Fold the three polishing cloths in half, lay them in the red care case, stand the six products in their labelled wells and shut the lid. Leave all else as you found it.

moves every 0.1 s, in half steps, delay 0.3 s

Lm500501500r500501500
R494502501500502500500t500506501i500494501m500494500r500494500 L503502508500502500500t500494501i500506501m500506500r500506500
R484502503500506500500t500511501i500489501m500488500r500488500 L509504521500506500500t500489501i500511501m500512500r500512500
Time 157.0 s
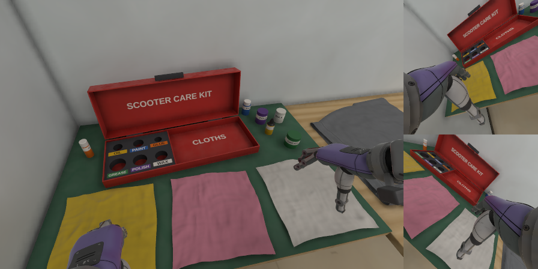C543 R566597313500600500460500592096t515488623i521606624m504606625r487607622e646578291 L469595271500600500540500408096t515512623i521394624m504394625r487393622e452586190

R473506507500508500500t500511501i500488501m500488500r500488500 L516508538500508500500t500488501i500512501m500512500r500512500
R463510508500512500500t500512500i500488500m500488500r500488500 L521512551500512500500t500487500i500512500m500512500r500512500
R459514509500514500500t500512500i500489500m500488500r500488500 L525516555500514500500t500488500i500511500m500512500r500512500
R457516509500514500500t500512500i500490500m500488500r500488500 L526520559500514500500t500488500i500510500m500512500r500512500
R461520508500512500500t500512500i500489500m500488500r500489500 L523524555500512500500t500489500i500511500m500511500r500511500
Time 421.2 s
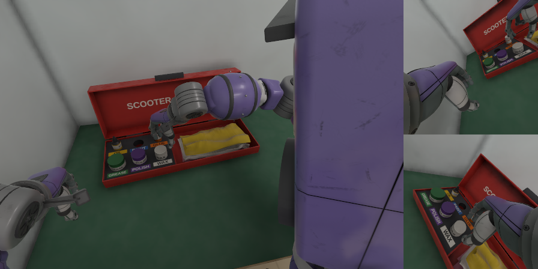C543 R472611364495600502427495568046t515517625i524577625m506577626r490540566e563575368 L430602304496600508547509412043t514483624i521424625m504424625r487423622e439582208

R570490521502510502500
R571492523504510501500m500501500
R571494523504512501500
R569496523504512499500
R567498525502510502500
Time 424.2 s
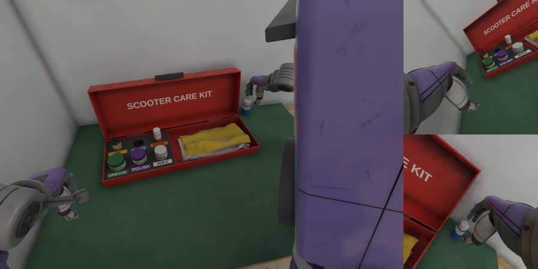C543 R551612427493597525473475593042t515518624i524575625m506575625r490540566e631584361 L430602304496600508547509412043t514483624i521424625m504424625r487423622e439582208

R499504504
R500500500500502500500
hold
hold
R500500500
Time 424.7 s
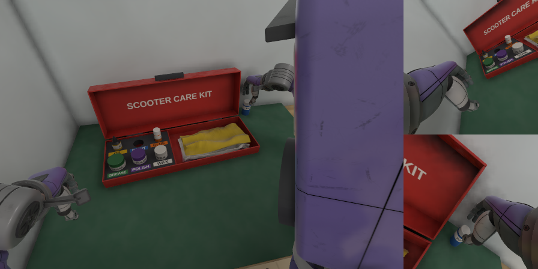C543 R550615432493597525473474593042t515518624i524575625m506575625r490540566e627584363 L430602304496600508547509412043t514483624i521424625m504424625r487423622e439582208

hold
R500506500
R500510502
R500512502
R500512500
R500512500
R500512500
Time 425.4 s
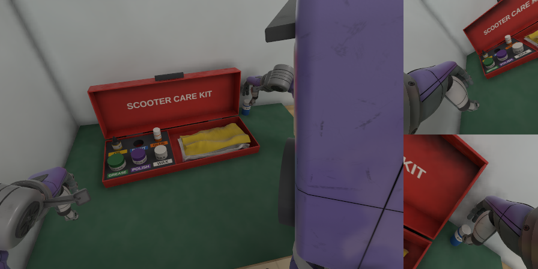C543 R550616432494597525474474593042t515518624i524575625m506575625r490540566e627585363 L430602304496600508547509412043t514483624i521424625m504424625r487423622e439582208

R500512502
R500512502
R500512500
R500512500
R500512500
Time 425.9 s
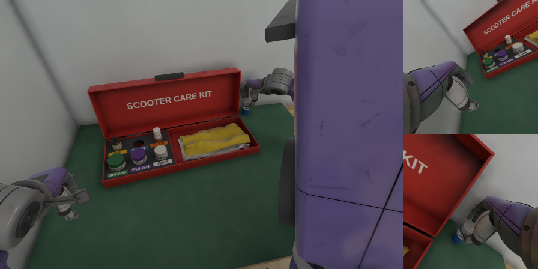C543 R550619432494597525474474593042t515518624i524575625m506575625r490540566e627586363 L430602304496600508547509412043t514483624i521424625m504424625r487423622e439582208

R500512500
R500512500
R500512500
R500512500
R500512500
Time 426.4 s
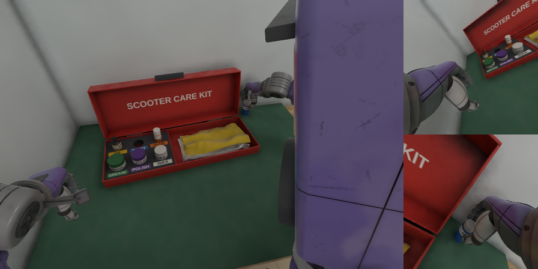C543 R550622432494597525474474593042t515518624i524575625m506575625r490540566e627586363 L430602304496600508547509412043t514483624i521424625m504424625r487423622e439582208

R500510500
R500510500
R500508500
hold
hold
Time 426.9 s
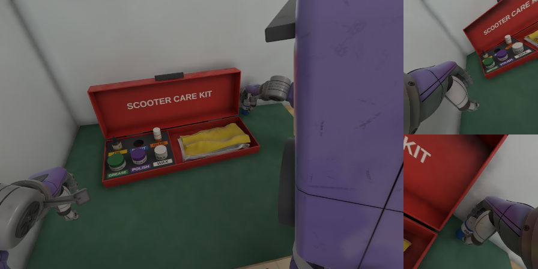C543 R550625432494597525474474593042t515518624i524575625m506575625r490540566e627587363 L430602304496600508547509412043t514483624i521424625m504424625r487423622e439582208

hold
Rt500504500i500496500m500497500
Rt500505500i500495500m500496500
Ri500495500m500496500
Rt500504500i500495500m500496500
Rt499500500i500499500m500496500
Rt500499500m500496500
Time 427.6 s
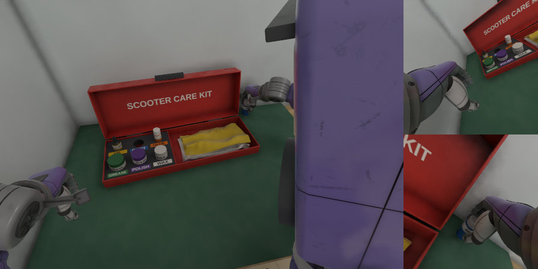C543 R550626432494597525474474593036t515521624i524572625m506572625r490540566e627588363 L430602304496600508547509412043t514483624i521424625m504424625r487423622e439582208

Rt500504499i500497499m500499499
Rt501512498i499493499m500497499r500500498
Rt501514498i499493499r500500497
Rm500496499r500500497
Rt501512497i499492498m500494498r500500497
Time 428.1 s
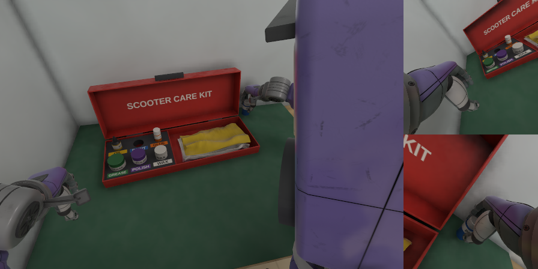C543 R550626433494597525474474593032t515522624i524569625m506569625r490540566e627587363 L430602304496600508547509412043t514483624i521424625m504424625r487423622e439582208

Ri499491498r500500497
Rt501513497r500500497
Rr500500497
Rt502514497r500501497
Rm500494498
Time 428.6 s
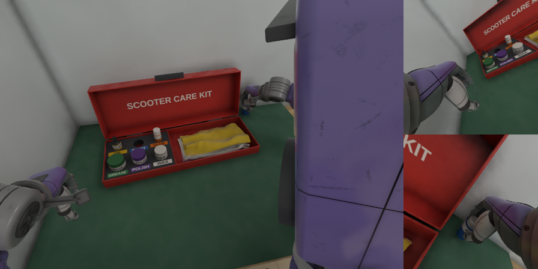C543 R550626432494597525474474593030t515524624i524568626m506569625r490540561e627587363 L430602304496600508547509412043t514483624i521424625m504424625r487423622e439582208

Rr500501498
R500496500t502515496i499491498r500501499
R500482498
R503466491502500502500t502516496m500494498r500501499
R506454477
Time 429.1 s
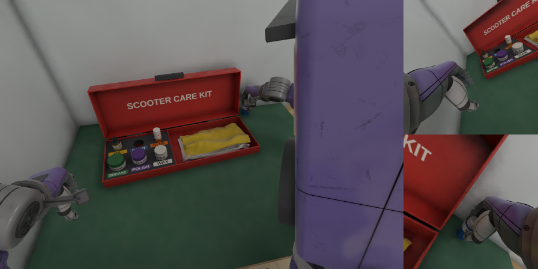C543 R550626432494597525474474593029t515524624i524568626m506568625r490541557e627587363 L430602304496600508547509412043t514483624i521424625m504424625r487423622e439582208

R512452464500500500500t502517496i499490498m500493498
R519456452
R519464444i498490497
R512472439500498500500
R506474436498494500500
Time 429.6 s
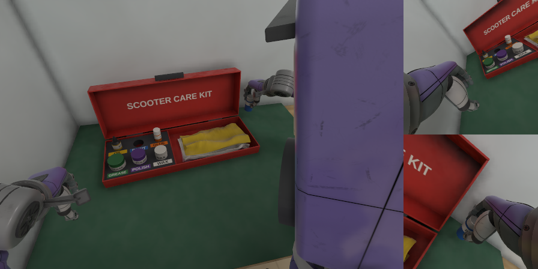C543 R552616427493596526474473593029t515524624i524568626m506568625r490543556e630586361 L430602304496600508547509412043t514483624i521424625m504424625r487423622e439582208

R496476436498492500500
R488478437498490500500
R474482441498488498500
R461484450498486498500
R447486460500486500500e471486521
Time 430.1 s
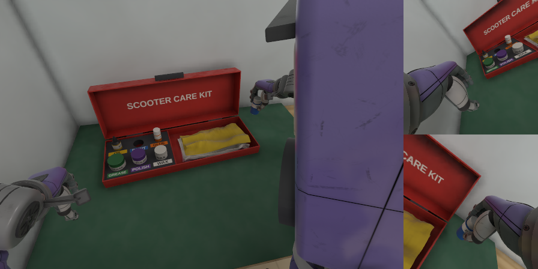C543 R553609410492596525471474592029t515524624i524568625m506568625r490543556e636585357 L430602304496600508547509412043t514483624i521424625m504424625r487423622e439582208

R440488469500486500500e463482524 Le504496497
R437488472498488500500e458484529
R437490472498488500500e454488530
R437490474500488500500e452490528
R437492474500490500500e450488527
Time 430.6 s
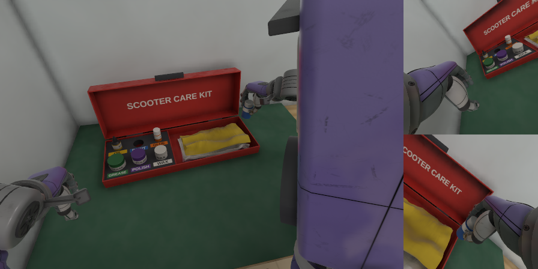C543 R541605399489597523459474588029t515524624i524568625m506568625r490543556e631582360 L430602304496600508547509412043t514483624i521424625m504424625r487423622e439582208

R437494472500490502500e447488525
R435494472500490502500e447488523
R437494474500490500500e442488520
R437494472500490500500e444486517
R437496472500490500500e443488513 Le500500498
